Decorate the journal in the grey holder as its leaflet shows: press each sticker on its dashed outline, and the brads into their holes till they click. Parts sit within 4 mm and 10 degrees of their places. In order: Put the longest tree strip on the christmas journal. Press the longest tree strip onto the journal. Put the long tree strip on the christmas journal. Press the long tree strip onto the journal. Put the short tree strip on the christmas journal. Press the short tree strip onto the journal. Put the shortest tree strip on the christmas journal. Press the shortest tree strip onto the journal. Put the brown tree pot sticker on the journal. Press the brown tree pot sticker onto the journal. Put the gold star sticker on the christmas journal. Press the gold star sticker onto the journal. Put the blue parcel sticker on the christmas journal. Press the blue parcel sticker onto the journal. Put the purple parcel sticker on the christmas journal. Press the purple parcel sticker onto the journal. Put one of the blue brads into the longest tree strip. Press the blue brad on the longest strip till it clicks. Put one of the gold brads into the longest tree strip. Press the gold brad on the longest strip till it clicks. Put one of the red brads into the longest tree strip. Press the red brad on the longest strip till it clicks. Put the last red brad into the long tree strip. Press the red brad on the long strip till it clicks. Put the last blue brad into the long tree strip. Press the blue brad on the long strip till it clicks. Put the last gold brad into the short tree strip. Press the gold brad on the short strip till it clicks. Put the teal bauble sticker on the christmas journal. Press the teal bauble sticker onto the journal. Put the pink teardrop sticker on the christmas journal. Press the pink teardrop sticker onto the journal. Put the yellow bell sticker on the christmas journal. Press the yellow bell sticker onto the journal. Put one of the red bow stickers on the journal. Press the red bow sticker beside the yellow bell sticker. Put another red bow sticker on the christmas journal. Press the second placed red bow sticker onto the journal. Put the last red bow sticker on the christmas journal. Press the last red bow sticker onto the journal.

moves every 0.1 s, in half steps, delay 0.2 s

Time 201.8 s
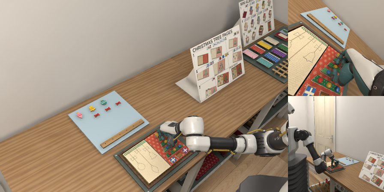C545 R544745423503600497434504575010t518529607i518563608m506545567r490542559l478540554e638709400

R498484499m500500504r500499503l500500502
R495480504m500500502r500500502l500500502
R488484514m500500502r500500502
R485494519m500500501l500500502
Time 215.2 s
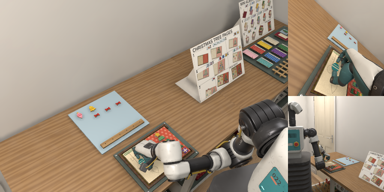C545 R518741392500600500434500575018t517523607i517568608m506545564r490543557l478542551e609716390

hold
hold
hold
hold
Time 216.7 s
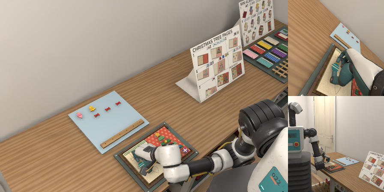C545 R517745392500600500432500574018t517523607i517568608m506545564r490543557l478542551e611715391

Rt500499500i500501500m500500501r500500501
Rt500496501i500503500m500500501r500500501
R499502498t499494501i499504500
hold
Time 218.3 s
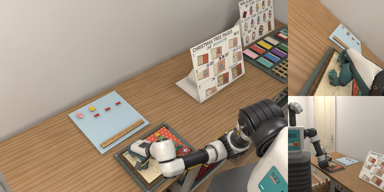C545 R512746397500600500432500574024t516520606i517574607m506544574r490542564l479539559e606713400

Rr500499501
Rt501500501
R502498499
R500490497
R499470498t500494502i499504500
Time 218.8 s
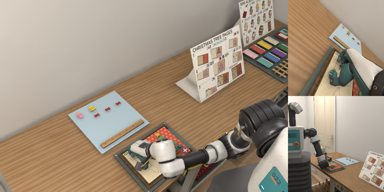C545 R512746397500600500432500574024t516520606i517574607m506544574r490540566l478539560e606713400

R496444501500500500500
R477436519t499496500
R448446544
R423464568500502500500
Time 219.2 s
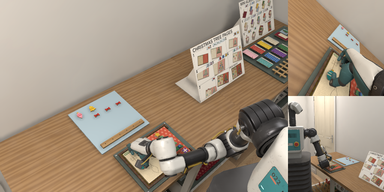C545 R512739397500600500432500574030t516515608i516578607m506544574r490540566l478539560e601711406

R415482581
R417492587500504500500
R424494590
R429496594
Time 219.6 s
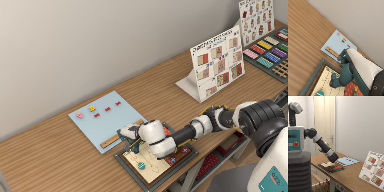C545 R497733412500600500433500574031t516515607i516578607m506544574r490540566l478539560e585693429

R432496599501502502500
R439498604501504502500
R445496609
R451498612501502502500
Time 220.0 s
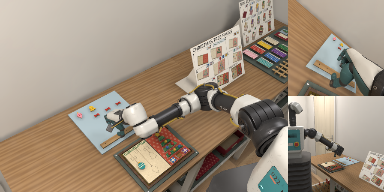C545 R485733428500600499434501575031t516515607i516578607m506544574r490540566l478539560e578682437

R459498612501502502500
R465498615
R469498617503502500500
R478500608503502500500
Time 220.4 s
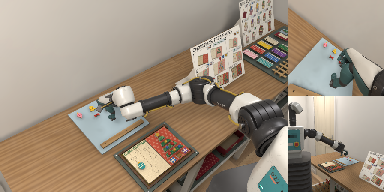C545 R474733451500600499436501577031t515515607i516578607m506544574r490540566l478539560e572677438

R487502592
R492502569
R497500544
R500500522
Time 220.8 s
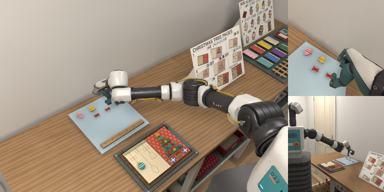C545 R469733473500600499437501578031t515515607i516578607m506544574r490540566l478539560e564678435

hold
R503500500500502500500
hold
R502496496
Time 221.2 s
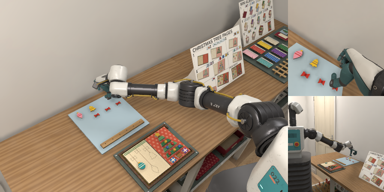C545 R468733480500600500437500578031t515515607i516578607m506544574r490540566l478539560e561678433

hold
hold
hold
hold
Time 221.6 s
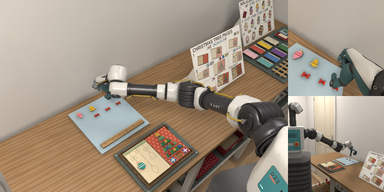C545 R468733480500600500438500578031t515515607i516578607m506544574r490540566l478539560e560678433

R505496497
hold
hold
R503494498
hold
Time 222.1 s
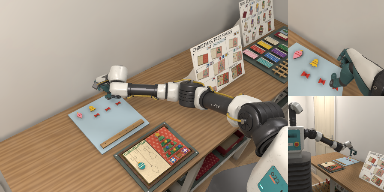C545 R468733480500600500438500578031t515515607i516578607m506544574r490540566l478539560e561678433

hold
B501500500
B507503503
B518508508
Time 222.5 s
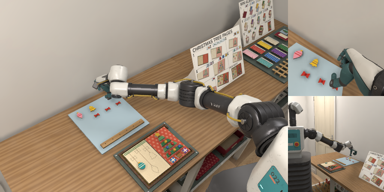C545 R468733480500600500438500578031t515515607i516578607m506544574r490540566l478539560e561678433

B529513513
B534515515
B533515514
B525511511
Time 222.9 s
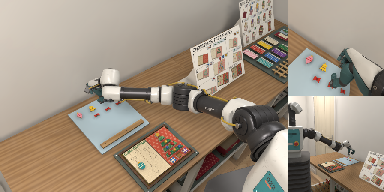C545 R454733467500600500435500576031t515515607i516578607m506544574r490540566l478539560e548678423

B514506506
hold
hold
hold
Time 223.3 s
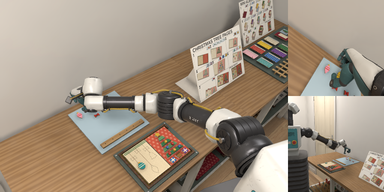C545 R445733459500600500433500575031t515515607i516578607m506544574r490540566l478539560e541678418

hold
hold
hold
hold
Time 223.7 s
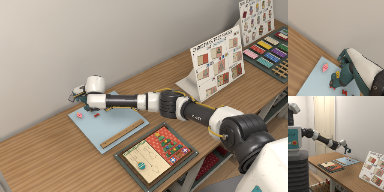C545 R446733459500600499433500575031t515515607i516578607m506544574r490540566l478539560e541678417

hold
hold
hold
R500502496
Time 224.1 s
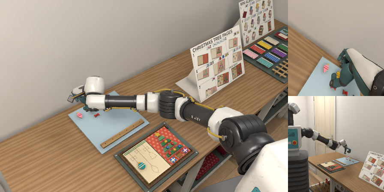C545 R445733459500600500433500575031t515515607i516578607m506544574r490540566l478539560e541678417

R500510496
R500526496
R502540499
R502536496
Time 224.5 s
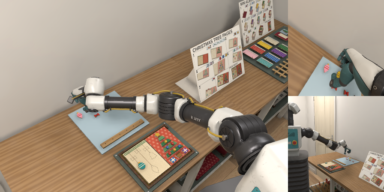C545 R445736459500600499434500575031t515515607i516578607m506544574r490540566l478539560e539680415

R502524496
R503508498
R503502498
hold
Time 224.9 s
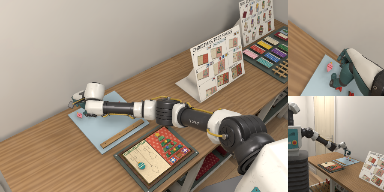C545 R445742459500600499433501575031t515515607i516578607m506544574r490540566l478539560e538683412

hold
R503496498
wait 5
R496506493
R491518489
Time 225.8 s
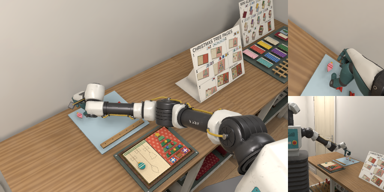C545 R445743459500600500433500575031t515515607i516578607m506544574r490540566l478539560e538683412

R492526486
R496524490
R501518494503500501500
R502514496
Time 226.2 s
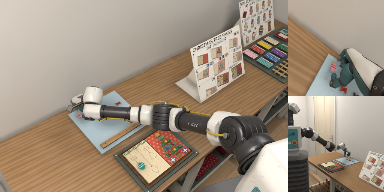C545 R443747457500600499433501575031t515515607i516578607m506544574r490540566l478539560e534685408

R503506498
R503500498500500500500
R503496498
Rt501505499i501495500
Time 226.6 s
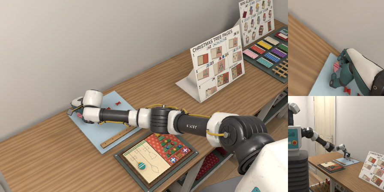C545 R443750457500600500433500575031t515515607i516578607m506544574r490540566l478539560e533687405

hold
Ri501495500
Rt500499500i500495500
Rt500501500i500499500
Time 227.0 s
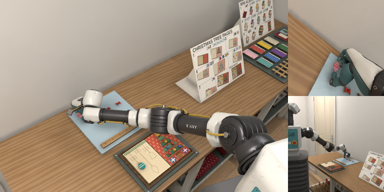C545 R443750457500600500433500575025t516519606i517574607m506544574r490540566l478539560e533687405

Rt500504500i500497499m500500499r500500498l501500498
Rt501507499i501496498m500500497r500500497
Rt500506499i501495498r500500497l501501497
Rt500507498i501494498m500500497r500500497
Rt500505499i500495499m500500497r500500497l501500498
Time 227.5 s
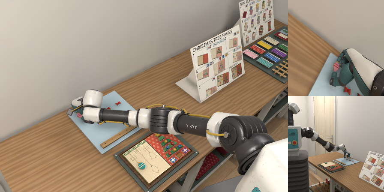C545 R443750457500600500433500575023t516520607i517572607m506544572r490540564l479539558e533687405

Rt500503499i500497499m500500497r500500497l500500498
Rt500502500i500497500m500500497r500500497l500500498
Rm500500497r500501498
Rt500502499m500500499l500501499
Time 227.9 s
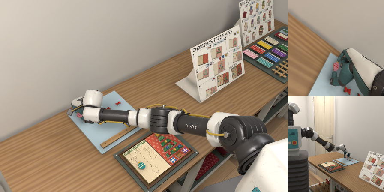C545 R443750457500600500433500575023t516520606i517573607m506544568r490540560l479540555e533687405

R503492498r499502500
R503484498
R503468498
R502450499
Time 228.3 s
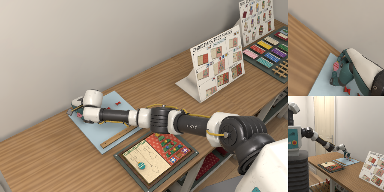C545 R443749457500600500433500575023t516520606i516573608m506544566r490542559l479541554e533687405

R503438498
R503432498
R503440498
R503456498
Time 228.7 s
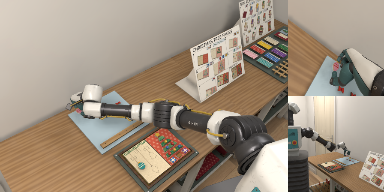C545 R443741457500600500433500575023t516520606i516573608m506544566r490542559l478541554e536684410

R502474496
hold
hold
hold
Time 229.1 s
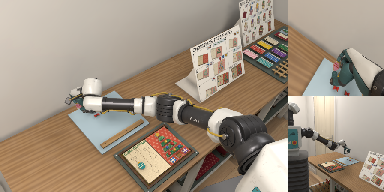C545 R443733457500600500433500575023t516520606i516573608m506544566r490542559l478541554e538680415

hold
B493497500
B483493500
B474489501
B471488500
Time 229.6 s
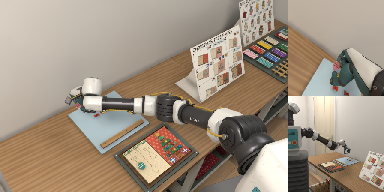C545 R445733459501600501433500575023t516520606i516573608m506544566r490542559l478541554e541680417

B474489500
B484493500
hold
hold
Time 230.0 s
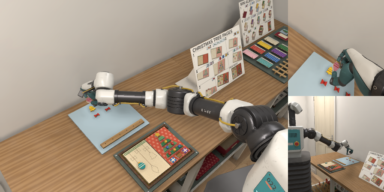C545 R455733468500600500433500575023t516520606i516573608m506544566r490542559l478541554e548680424

R495496492
hold
hold
hold
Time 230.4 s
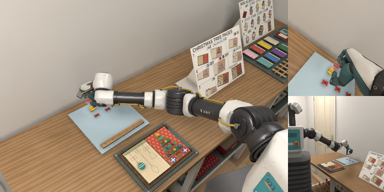C545 R453733466500600501433500574023t516520606i516573608m506544566r490542559l478541554e549680424

hold
hold
hold
hold
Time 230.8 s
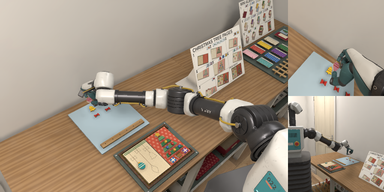C545 R454733467500600500433500575023t516520606i516573608m506544566r490542559l478541554e549680425

hold
R505496490
R507496477
R510496456
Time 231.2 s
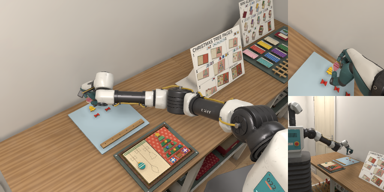C545 R454733466500600500433500575023t516520606i516573608m506544566r490542559l478541554e549680425

R517496436
R523496413
R532496396i501496498
R538496387t500503500i501495498m500500499r500500499
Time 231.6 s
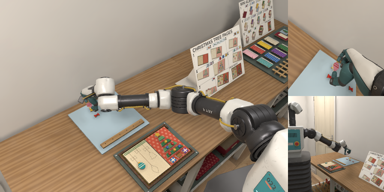C545 R457733455500600501433499575023t516520606i516573608m506544566r490542559l478541554e555681428

R545496387i501494498m500501498r500501498l500500499
R553498392t500504499l500501498
R558498396t500506498i501494498m500501498r500501498
R565498401
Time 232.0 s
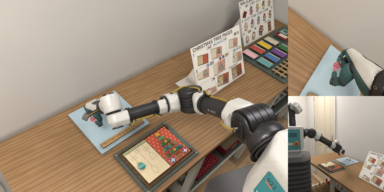C545 R465733433499600501433499575023t516520607i517572607m506545565r490543558l478541553e563682430

R572498404t501506499i501496500r500500499l500500499
R580498408i500497500m500500499r500500499
R569498429t501501501i500497502m500498511r500497509l501497508
R540498461t501501501i500497502
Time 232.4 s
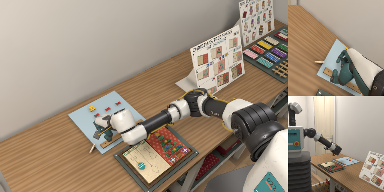C545 R479733414499600501433499575012t517528605i518565606m506545563r490543556l478542551e571687429

Rt500502501i500497502
Rt500504500i500495500
R499498498500500500500t500504500i501495500
Rt500504500i501495500
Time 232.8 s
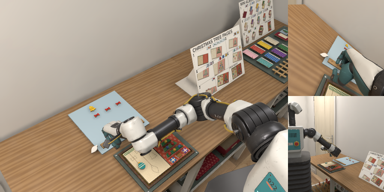C545 R484733410500600500433500575007t517530606i518561608m507543574r490540566l479539559e573689428

Rt500503500i501495500
Rt500503500i500495500
Rt500503500i500495500
Rt500503500
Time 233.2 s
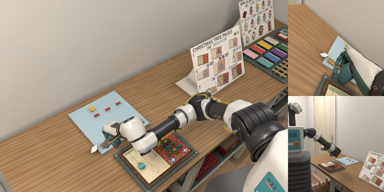C545 R484733409500600500433499575000t518535606i519554608m506543574r490540566l479539559e574689428

R498498497t500498500i500501500
R493498497499500503500t500494501i499507500
R485498498497500507500t499489500i498515500
R472498501493500511500t499489500i498516500
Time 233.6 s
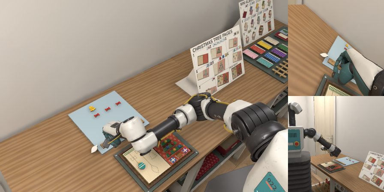C545 R484733409499600500433499575000t518534607i519554608m507543574r490540566l479539559e573690427

R459496502489500516500
R443498503483500522500i499505499
R434502503482502528500
R436516502484502527500
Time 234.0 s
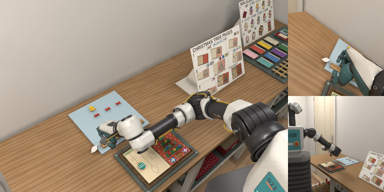C545 R475733410489599493433498575018t517524607i517570608m506543574r490540566l479539559e572688429

R449532501486500523500
R469548500
R489554497497500507500
R500544496
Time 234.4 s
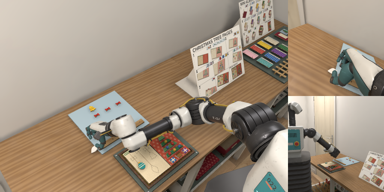C545 R464739410475595483434496575019t517523607i517571607m506543574r490540566l479539559e571694423

R502526496
R502510499
hold
hold
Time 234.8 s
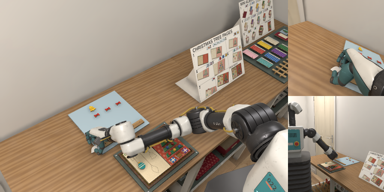C545 R464746410474595483434495575019t517523607i517571607m506543574r490540566l479539559e573699418

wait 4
R499498498
hold
hold
hold
